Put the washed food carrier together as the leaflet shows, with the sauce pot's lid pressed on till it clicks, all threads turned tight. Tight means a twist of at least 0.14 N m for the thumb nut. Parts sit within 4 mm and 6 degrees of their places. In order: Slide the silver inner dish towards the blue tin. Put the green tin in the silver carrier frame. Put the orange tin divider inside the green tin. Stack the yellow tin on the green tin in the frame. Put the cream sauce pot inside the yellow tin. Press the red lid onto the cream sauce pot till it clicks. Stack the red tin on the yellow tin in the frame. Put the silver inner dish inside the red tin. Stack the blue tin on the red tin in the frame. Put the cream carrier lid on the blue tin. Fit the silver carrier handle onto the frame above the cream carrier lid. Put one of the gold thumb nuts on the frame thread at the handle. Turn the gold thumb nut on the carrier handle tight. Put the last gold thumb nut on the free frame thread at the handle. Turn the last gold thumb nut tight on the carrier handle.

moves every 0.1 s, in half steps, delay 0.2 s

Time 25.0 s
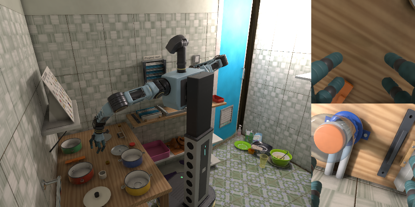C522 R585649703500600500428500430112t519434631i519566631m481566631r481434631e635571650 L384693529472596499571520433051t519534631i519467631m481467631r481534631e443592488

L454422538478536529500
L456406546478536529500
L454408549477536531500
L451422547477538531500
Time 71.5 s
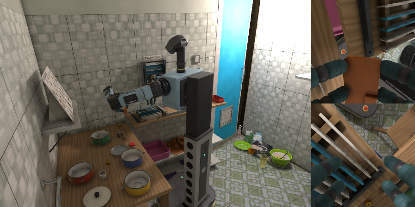C522 R482651630493597475472474408051t519466631i519534631m481534631r481466631e553621672 L428658615552584513582446521032t519524610i519476611m481475611r481523610e428609537

hold
R504498500
R505498503
hold
hold
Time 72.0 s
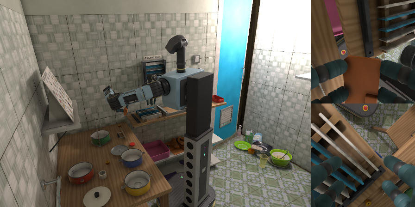C522 R482651630493597475472474408051t519466631i519534631m481534631r481466631e554621672 L428658615552584513582446520032t519524610i519476611m481475610r481523610e428609537

hold
B500500501
B498500507
B495499519
B492498533
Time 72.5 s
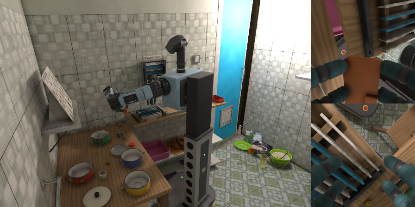C522 R482651630493597475472474408051t519466631i519534631m481534631r481466631e554621672 L428658615552584513582446521032t519524610i519476611m481475610r481523610e428609537

B489497546
B486496557
B483495567
B482494573
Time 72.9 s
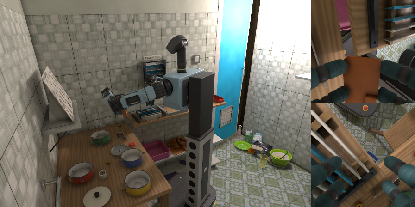C522 R479651621495597475482474405051t519466631i519534631m481534631r481466631e544621669 L427658600551584518579446529032t519524610i519476611m481475610r481523610e437609519

B482494577
B482494578
B482495576
B482495571
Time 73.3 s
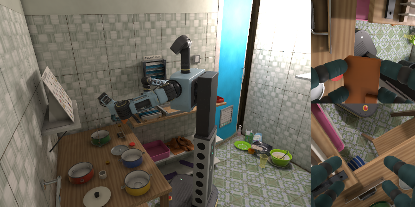C522 R475651601501597474503474403051t519466631i519534631m481534631r481466631e527621662 L428658570546584529571446545032t519524610i519476611m481475610r481523610e456609492

B484495564
B486496555
B490497544
B493498531
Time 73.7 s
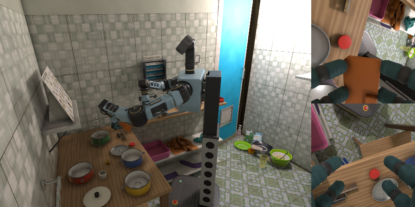C522 R475651582506597475522474406051t519466631i519534631m481534631r481466631e515621653 L436658542539584538560446559032t519524610i519476611m481475610r481523610e477609472

B496499517
B499500508
B502500512
B505499525
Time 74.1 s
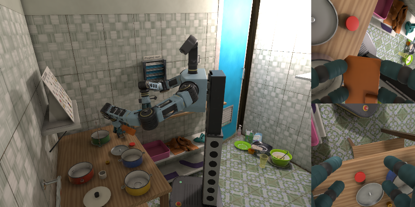C522 R476651575508597476529474408051t519466631i519534631m481534631r481466631e511621649 L440658532536584541555446563032t519524610i519476611m481475610r481523610e485609467

B508499539
B511499551
Li500509494m500510494r500494498 B512500562
B513500570
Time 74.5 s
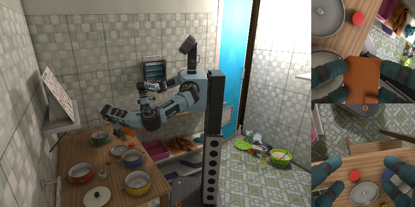C522 R473651568510597476537474411051t519466631i519534631m481534631r481466631e499621644 L441658522532584543550446568032t519524610i519476611m481475610r481523610e491609460

B515499575
B516499577
B515499577
R501500503 B514500574
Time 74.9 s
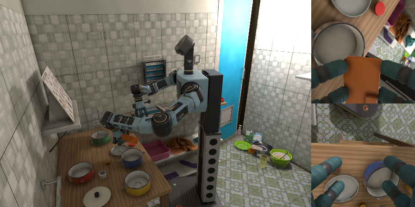C522 R467651548515597479555474420051t519466631i519534631m481534631r481466631e476621628 L445658497523584549535446577032t519524610i519476610m481476610r481524610e508609446

B513500569
B512500561
B510499551
B508499539
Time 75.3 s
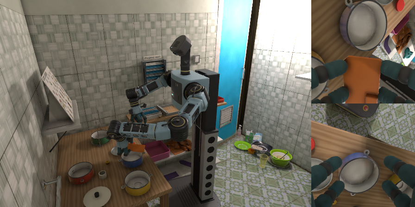C522 R465651528519597482570474433051t519466631i519534631m481534631r481466631e458621608 L454658473512584553518446582032t519524610i519476610m481476610r481524610e526609437

B505499526
B503500513
hold
hold
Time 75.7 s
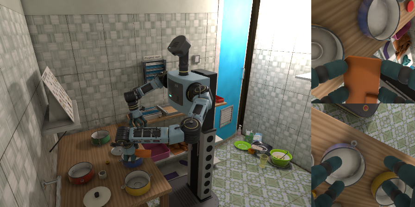C522 R465651518521597485577474441051t519466631i519534631m481534631r481466631e451621599 L460658462506584554509446584032t519524610i519476610m481476610r481524610e534609434

hold
hold
L495486509500498500500
R498498503 L487476518503494499500
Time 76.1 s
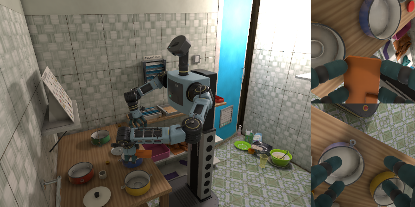C522 R465651518521597484577474441051t519466631i519534631m481534631r481466631e451621599 L460658462506584554509446584032t519524610i519476610m481476610r481524610e534609434

R486492508498508496500 L462484545507484500500
R470486515494516494500 L439500571512474500500
R448482517490528489500 L418518590516466500500
R427484517487536487500 L410524600518460501500
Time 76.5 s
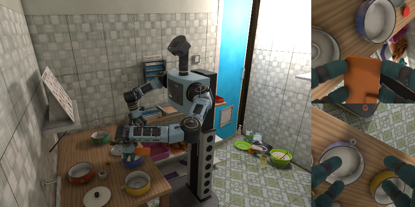C522 R464651518521596484575473440051t519466631i519534631m481534631r481466631e451621600 L457656466504583556505444583032t519524610i519476610m481476610r481524610e532609435

R415488505485540486500 L405526604520458502500
R414494492483542485500 L407526605519458504500
R414496481482542487500 L407528605517458506500e452528548
R414498476481542489500 L409528601517460506500
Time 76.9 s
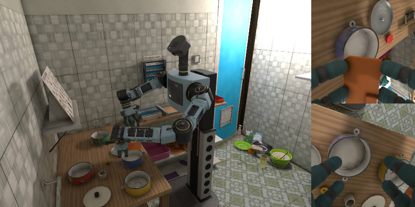C522 R451648519524593471558462428051t519466631i519534631m481534631r481466631e451621607 L440660483490576564487436575032t519524610i519476610m481476610r481524610e523615443

R423498477482538491500 L418524590515462507500
R436498482485532493500 L433520576513468506500
R460500490490522497500 L457512551509478505500
hold
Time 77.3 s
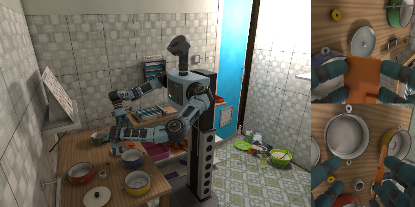C522 R438648515522588457539452422051t519466631i519534631m481534631r481466631e452622608 L426664498475570566474429565032t519524610i519476610m481476610r481524610e516619451

R495498497
hold
hold
hold
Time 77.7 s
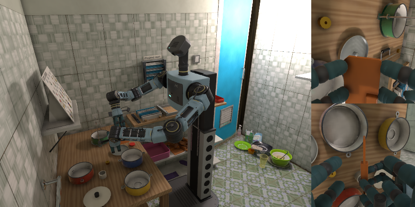C522 R435648515520587455535450421051t519466631i519534631m481534631r481466631e452622608 L424665502471569567471427562032t519524610i519476610m481476610r481524610e515620452

hold
L502498501
R504500500
hold
R503500499
R503498499
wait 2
R505510496t500505500i500495500m500495500r500505500
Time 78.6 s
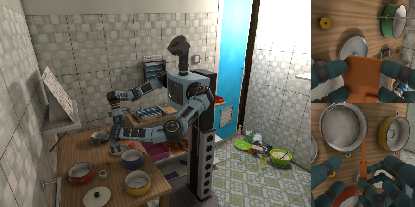C522 R435648514520587455535450421051t519466631i519534631m481534631r481466631e452622607 L423665502471569567471427562032t519524610i519476610m481476610r481524610e515620452

R507522488498500499500
R510536483t500505500i500495500m500495500r500505500
R512544477t500505500i500495500m500495500r500505500
R513544478497500501500t500504500i500495500m500495500r500505500
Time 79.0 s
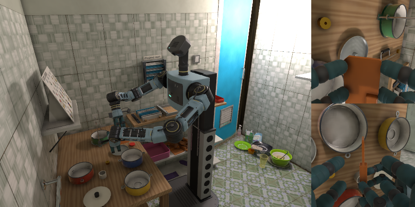C522 R436651513521586454535450421043t519471631i519530631m481530631r481470631e452623607 L424665502471569567471427562032t519524610i519476610m481476610r481524610e515620452

R512540479t500505500i500495500m500495500r500505500
R510532483t500504500i500495500m500495500r500505500
R508524486t500504500i500495500m500495500r500505500
R507516492t500504500i500495500m500495500r500505500
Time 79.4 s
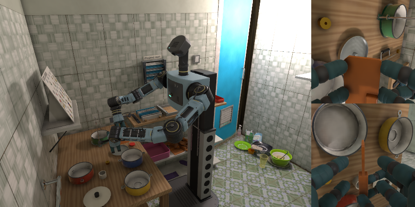C522 R437657509521586453535449421032t519476631i519524631m481524631r481476631e454626605 L423665502471569567471427562032t519524610i519476610m481476610r481524610e515620452

Rt500504500i500495500m500495500r500505500
Rt500504500i500495500m500495500r500505500
Rt500504500i500495500m500495500r500505500
Rt500504500i500495500m500495500r500505500
